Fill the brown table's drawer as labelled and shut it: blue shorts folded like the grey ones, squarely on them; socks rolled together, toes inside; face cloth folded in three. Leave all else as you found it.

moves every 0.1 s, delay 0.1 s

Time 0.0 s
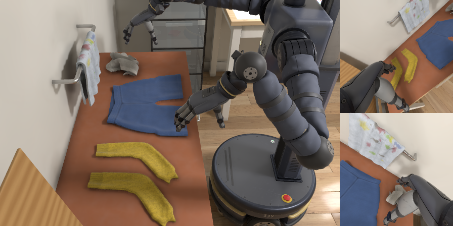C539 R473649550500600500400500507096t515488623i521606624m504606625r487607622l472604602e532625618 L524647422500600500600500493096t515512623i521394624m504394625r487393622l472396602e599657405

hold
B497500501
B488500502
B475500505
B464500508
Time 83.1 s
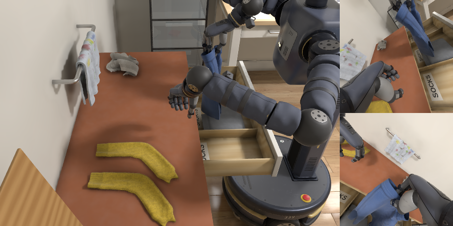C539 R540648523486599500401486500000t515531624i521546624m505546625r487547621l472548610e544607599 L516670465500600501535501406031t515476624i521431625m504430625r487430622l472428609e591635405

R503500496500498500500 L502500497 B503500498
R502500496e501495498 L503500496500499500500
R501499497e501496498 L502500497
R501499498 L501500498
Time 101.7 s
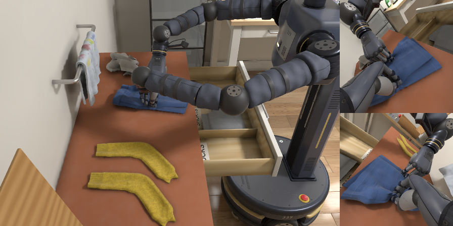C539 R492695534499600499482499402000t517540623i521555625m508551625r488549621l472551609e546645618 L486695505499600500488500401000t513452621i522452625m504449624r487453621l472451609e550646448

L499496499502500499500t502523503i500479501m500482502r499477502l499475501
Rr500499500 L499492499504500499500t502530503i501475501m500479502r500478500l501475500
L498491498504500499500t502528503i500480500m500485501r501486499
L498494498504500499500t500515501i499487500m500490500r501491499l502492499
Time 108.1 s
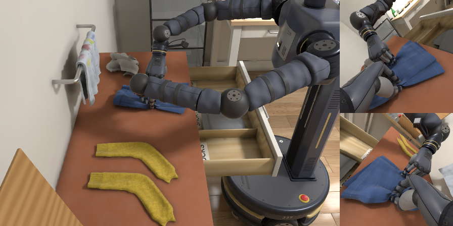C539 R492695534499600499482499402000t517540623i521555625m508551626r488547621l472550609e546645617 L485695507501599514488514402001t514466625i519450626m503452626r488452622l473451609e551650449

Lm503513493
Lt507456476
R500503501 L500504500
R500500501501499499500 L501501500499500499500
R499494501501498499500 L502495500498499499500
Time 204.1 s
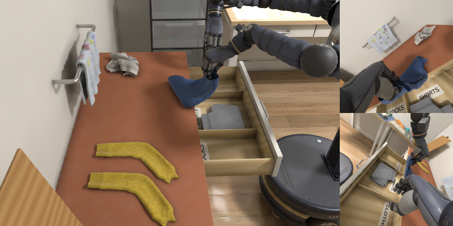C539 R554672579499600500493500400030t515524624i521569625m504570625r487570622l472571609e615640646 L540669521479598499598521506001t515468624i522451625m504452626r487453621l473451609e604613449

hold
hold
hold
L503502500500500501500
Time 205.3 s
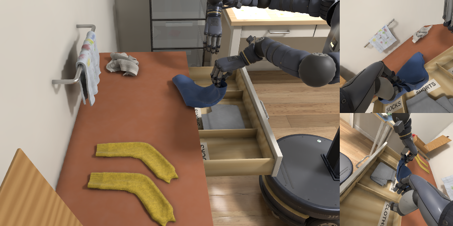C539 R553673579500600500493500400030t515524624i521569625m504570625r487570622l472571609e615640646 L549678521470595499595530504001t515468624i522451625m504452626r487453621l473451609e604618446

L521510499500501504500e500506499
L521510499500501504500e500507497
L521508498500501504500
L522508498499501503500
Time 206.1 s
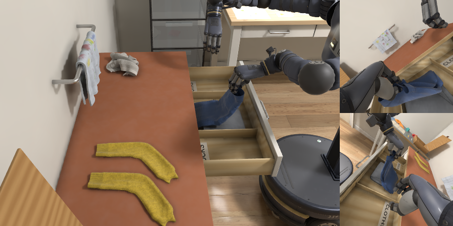C539 R553673579500600500493500400030t515524624i521569625m504570625r487570622l472571609e615640646 L566685520460592500592540501001t515467624i522451625m504452626r487453621l473451609e605624444

L502500500
hold
hold
L502500500
L506500499e500499502
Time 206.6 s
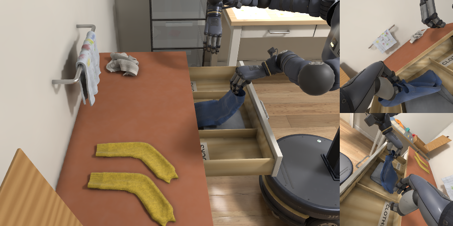C539 R553673579500600500493500400030t515524624i521569625m504570625r487570622l472571609e615640646 L567685520460592500592540501001t515467624i522451625m504452626r487453621l473451609e605624444

L511500498e500498502
L515500497500500501500
L517501497
L518502497
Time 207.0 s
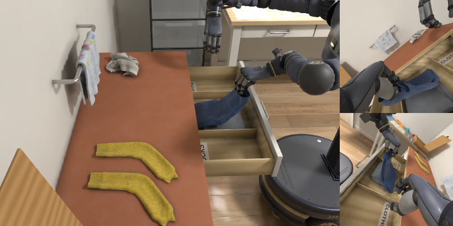C539 R553673579500600500493500400030t515524624i521569625m504570625r487570622l472571609e615640646 L572685519459591500591541501001t515467624i522451625m504452626r487453621l473451609e605624444

L518501497
L519501497e499501502
L519501497e499502503
L518501497e499504503
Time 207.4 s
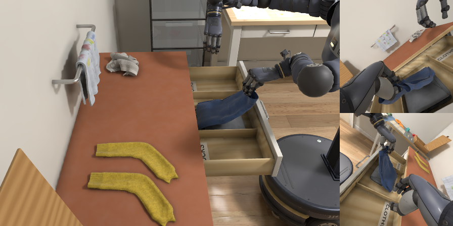C539 R553673579500600500493500400030t515524624i521569625m504570625r487570622l472571609e615640646 L581686518459591500591541501001t515467624i522451625m504452626r487453621l473451609e604626444

L517501497e499504504
L517501497e498502503
L513501498
L508501499t505460480
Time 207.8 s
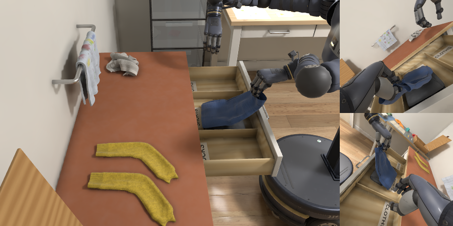C539 R553673579500600500493500400030t515524624i521569625m504570625r487570622l472571609e615640646 L588686517459591500591541501001t515467624i522451625m504452626r487453621l473451609e604627445

hold
hold
L500499500
hold
hold
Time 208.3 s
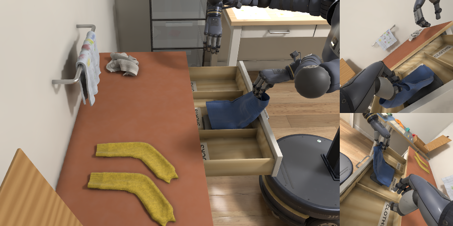C539 R553673579500600500493500400030t515524624i521569625m504570625r487570622l472571609e615640646 L589687517459591500591541501001t515467624i522450626m504452626r487453621l473451609e604628446

L501498500
L503496500500499499500
L505495500
L506495500500500499500
L505495500500500498500
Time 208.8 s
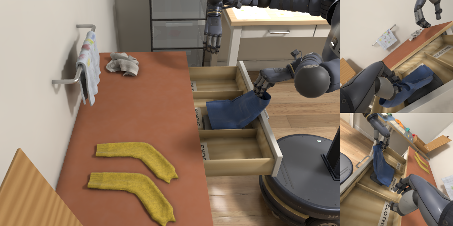C539 R553673579500600500493500400030t515524624i521569625m504570625r487570622l472571609e615640646 L590685517460592499592540502001t515467624i522450625m504452626r487453621l473451609e603627446

L505495500
L504496500
L502498501
L500499501500500499500
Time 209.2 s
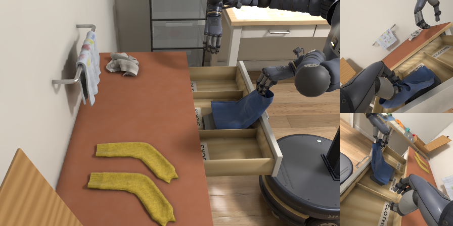C539 R553673579500600500493500400030t515524624i521569625m504570625r487570622l472571609e615640646 L592683517461592499592539502001t515467624i522450625m504452626r487453621l473451609e603627446

hold
hold
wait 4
L500500499
hold
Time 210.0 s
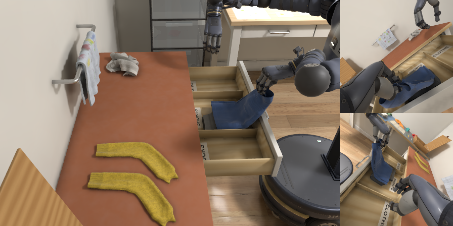C539 R553673579500600500493500400030t515524624i521569625m504570625r487570622l472571609e615640646 L592683517462593499593538502001t515467624i522450625m504452626r487453621l473451609e603627446

hold
L501500500
L500503501500500499500
L499506501500500497500
L496511501500501493500
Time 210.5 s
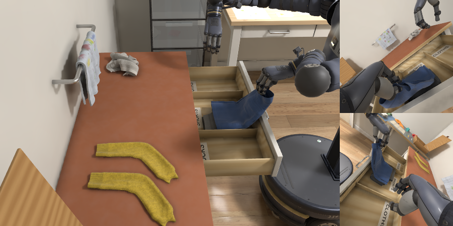C539 R553673579500600500493500400030t515524624i521569625m504570625r487570622l472571609e615640646 L592684517463593499593537502001t515467624i522450625m504452626r487453621l473451609e604627446

L494514501500501491500e503500491
L491514501500501490500e503498492
L488513502500500489500e503498492
Re500501500 L485511502500500489500e504498493
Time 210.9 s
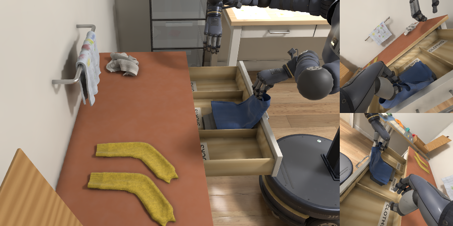C539 R553673579500600500493500400030t515524624i521569625m504570625r487570622l472571609e615639646 L590690517474597500597526501001t515467624i522450625m504452626r487453621l473451609e605627443

L482509501500500490500e504498493
L480507501500500491500e502498495
Re501496501 L480505501500500491500e502496497
L480504501500500492500
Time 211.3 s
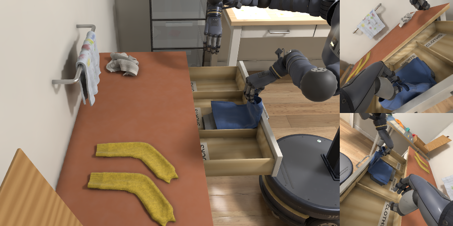C539 R552672579500600500493500400030t515524624i521569625m504570625r487570622l472571609e615639646 L581694518491600500600509501001t515467624i522451625m504452626r487453621l473451609e606626440

L480504501500500493500
L479503501500500493500
L480503500500500493500
L481504500500500493500
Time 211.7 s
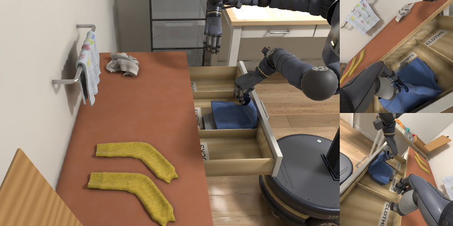C539 R553673579500600500493500400030t515524624i521569625m504570625r487570622l472571609e615639646 L574696518501600499600499501001t515467624i522451625m504452626r487453621l473451609e606626441

L481504500500500493500
L482506500500500494500e497499506
Re499502499 L482508500501500496500
L483510500500500496500
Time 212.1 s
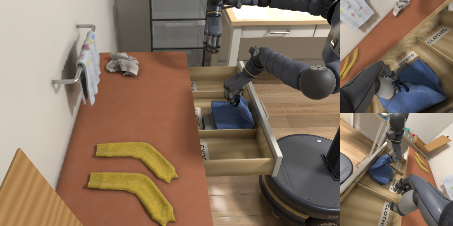C539 R553673579500600500493500400030t515524624i521569625m504570625r487570622l472571609e615639646 L566698518512599500599488501001t515467624i522451625m504452626r487453621l473451609e605626443

L484511500500500496500
L484511500500500496500
L486512500500500497500
L490509500500500498500
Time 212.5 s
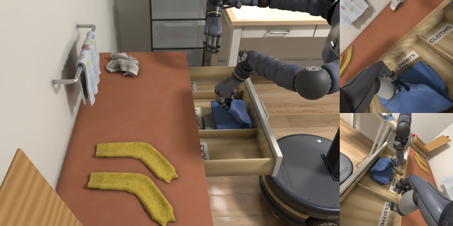C539 R553673579500600500493500400030t515524624i521569625m504570625r487570622l472571609e615639646 L559703518518598500598482501001t515467624i522451625m504452626r487453621l473451609e604629445

L494505499500500499500e498501505
L498502500e499498502
L500501500
hold
